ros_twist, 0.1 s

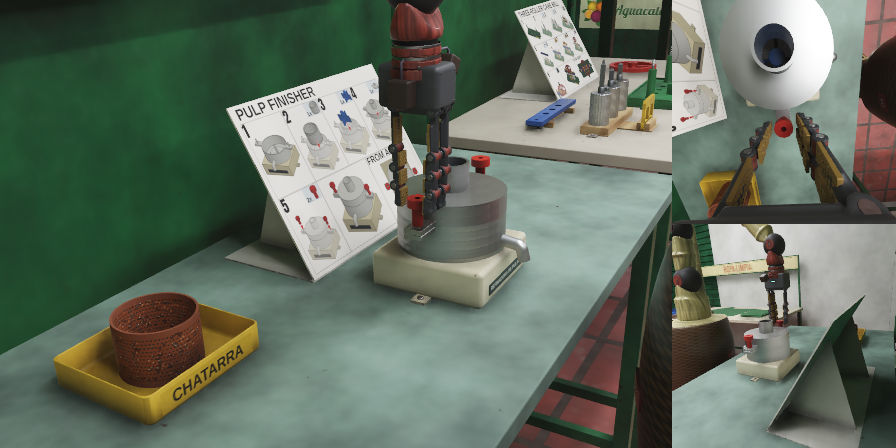R 495 -115 171, 0 0 -100, -94 34 0, 39. Base. Camera 311 825 510, 29 -88 -37, -96 -29 -5

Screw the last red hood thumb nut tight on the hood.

twist: {linear: {x: 0.000, y: 0.000, z: 0.000}, angular: {x: -0.07, y: -0.02, z: 2.01}}
gripper: {position: 0.020}
cmd_vel: {linear: {x: 0.000, y: 0.000}, angular: {z: 0.00}}
